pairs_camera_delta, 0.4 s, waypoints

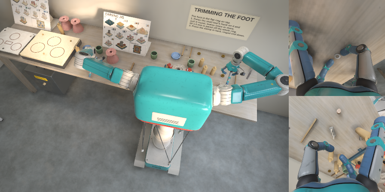R 598 -155 1340, 0 51 86, -95 -28 17, 22, tips 0 -18 111, 96 0 109, 0 18 111, -96 0 109. L -418 -232 1610, -2 53 85, 90 37 -21, 26, tips 0 20 111, 96 0 108, 0 -20 111, -92 0 112. Base. Camera 1256, 0 -52 -86

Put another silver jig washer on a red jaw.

R: position x=-1 y=+0 z=+0 grip=-1 thumb thumb_x=+0 thumb_y=+0 thumb_z=+0 index index_x=+0 index_y=+0 index_z=+0 middle middle_x=+0 middle_y=+0 middle_z=+0 ring ring_x=-1 ring_y=+0 ring_z=+0 | L: position x=+0 y=+2 z=+3 rotation rx=+0.0 ry=+0.1 rz=+0.0 grip=-8 thumb thumb_x=+0 thumb_y=-4 thumb_z=+1 index index_x=-1 index_y=+0 index_z=-1 middle middle_x=+0 middle_y=+4 middle_z=+1 ring ring_x=-5 ring_y=+0 ring_z=-4 | base forward=+0 left=+0 turn_left=+0.0
